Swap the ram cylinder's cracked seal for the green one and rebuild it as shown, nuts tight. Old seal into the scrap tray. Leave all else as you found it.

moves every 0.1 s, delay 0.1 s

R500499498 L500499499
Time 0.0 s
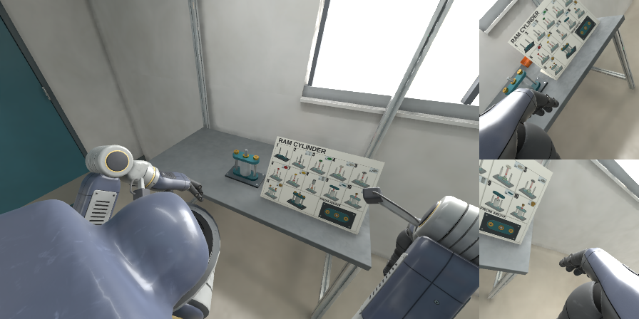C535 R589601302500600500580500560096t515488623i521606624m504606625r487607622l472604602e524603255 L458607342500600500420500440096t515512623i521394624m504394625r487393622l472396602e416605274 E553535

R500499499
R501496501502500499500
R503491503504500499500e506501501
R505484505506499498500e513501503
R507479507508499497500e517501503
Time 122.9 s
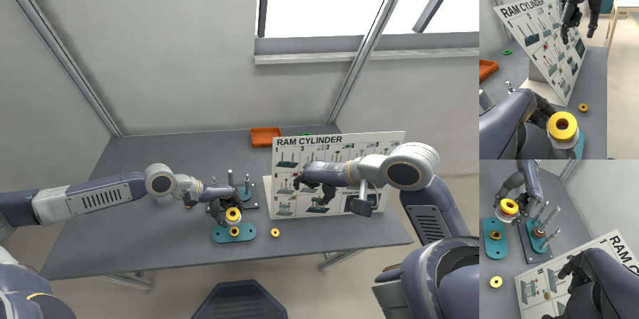C550 R549613314500600500424500565037t515511624i515583626m506543574r490540566l479539560e610606250 L496633305535584458423500436028t515483624i514425626m506455563r490457556l478458551e386575280 E495550

L500532496
L500522497t500485498
L500511498
hold
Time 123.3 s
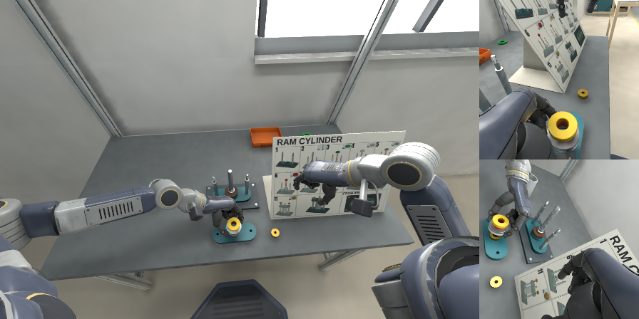C550 R549613314500600500424500565037t515511624i515583626m506543574r490540566l479539560e610606250 L496646303535584458423500436028t515483624i514425626m506455563r490457556l478458551e388583279 E495550

hold
L499499500
hold
hold
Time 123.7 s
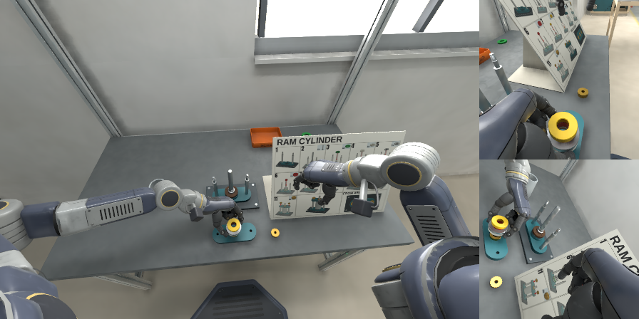C550 R549613314500600500424500565037t515511624i515583626m506543574r490540566l479539560e610606250 L496646304534584458423500436028t514483624i514425626m506455563r490457556l478458551e388583279 E495550

L500505499
L500511499
L500512499
L500510499500499499500
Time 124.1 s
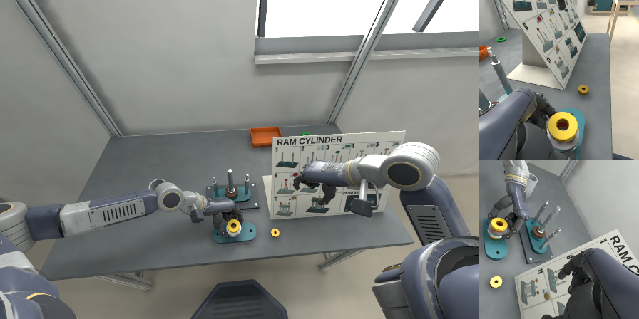C550 R549613314500600500424500565037t515511624i515583626m506543574r490540566l479539560e610606250 L496649304535584458423500436028t514483624i514425626m506455563r490457556l478458551e389585278 E495550

L500507499
L500504499
L500502499
Lt501489498i502511498
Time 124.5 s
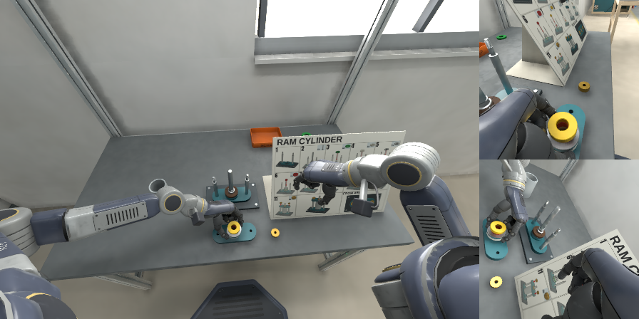C550 R549613314500600500424500565037t515511624i515583626m506543574r490540566l479539560e610606250 L496653303536584458424500436028t514483624i514425626m506455563r490457556l478458551e389588277 E495550

Lt500496500i500504500
Lt500501500i500499500
Lt500502500i500498500
Lt500503500i500497500
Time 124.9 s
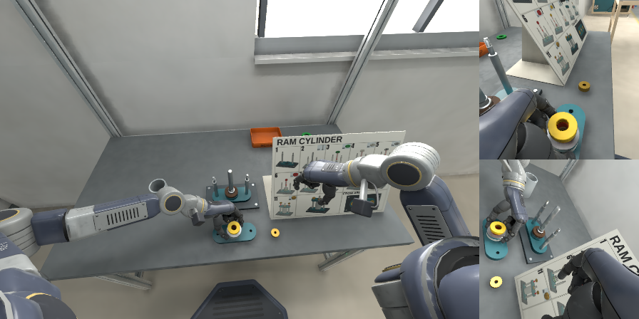C550 R549613314500600500424500565037t515511624i515583626m506543574r490540566l479539560e610606250 L496653303536584458424500436031t514485625i514423626m506455563r490457556l478458551e389588277 E495550

Lt500504500i500496500
Lt500505500i500494500m500501505r500502504l500502504
Lt501503500m500501506l500501503
Lt501501500m500500506r500502507l501502505
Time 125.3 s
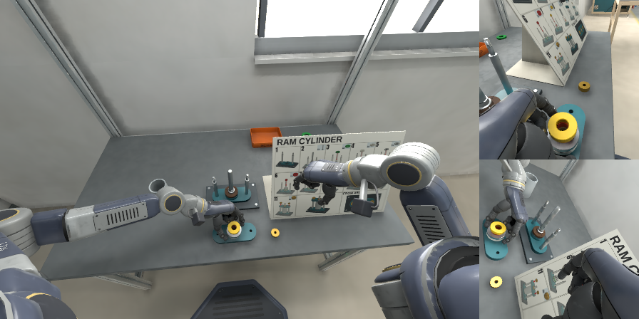C550 R549613314500600500424500565037t515511624i515583626m506543574r490540566l479539560e610606250 L496652304536584458424500436037t514489625i514418626m506456566r490458558l478460553e389588277 E495550

Lm500500506r500500504l501500503
L500498499m500500505r500500504l500500503
L500490499l500500502e499490505
L500480499m500500502r500500502e497484506
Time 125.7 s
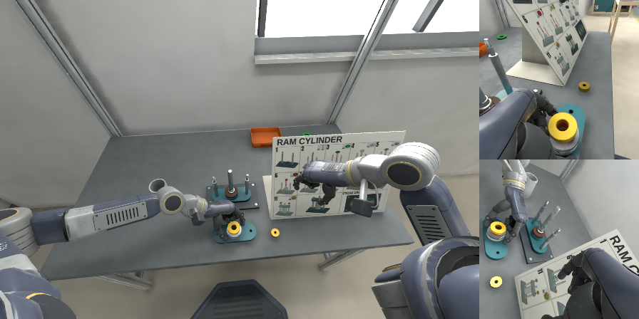C550 R549613314500600500424500565037t515511624i515583626m506543574r490540566l479539560e610606250 L496652304536584458424500436038t515490625i514417626m506456573r490459564l478460557e389588277 E495550

L499472500l501500501
L499466501r500501501l501500501
L500456503r500501501
L500447505500501500500l500501501e495470507
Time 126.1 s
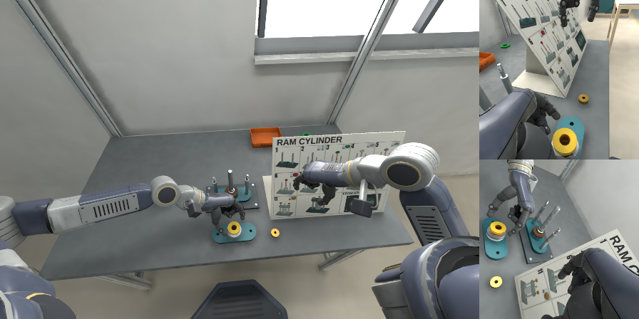C550 R549613314500600500424500565037t515511624i515583626m506543574r490540566l479539560e609606250 L496639304536584458424500435038t515490625i514417626m506456574r490459565l479460559e387581279 E495550

L499444510500505501500e499472510
L499446518500510501500e506482514
L499461533500519500500e521497527
L498477545499527500500e535505539
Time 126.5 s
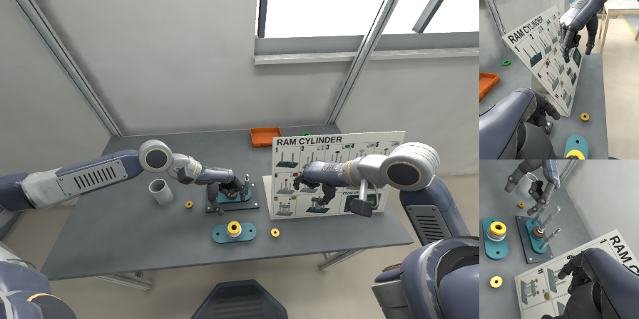C550 R549613314500600500424500565037t515511624i515583626m506543574r490540566l479539560e610606251 L495614314527585454414500449038t515490625i515417626m506456574r490460566l479461560e390569287 E495550

L499488546499529499500e544505542
L500495541500527499500
L499500537500525500500
L499511529500520500500
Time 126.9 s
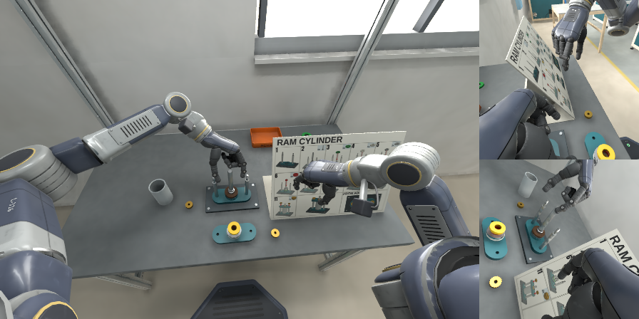C550 R549613314500600500424500565037t515511624i515583626m506543574r490540566l479539560e610606250 L494611332507584446401500488038t515490625i515417626m506456574r490460566l479461560e411570303 E495550

L499530518500513500500
L498544509500507501500e524515506
L498548503e516517502
L498542500e510518499
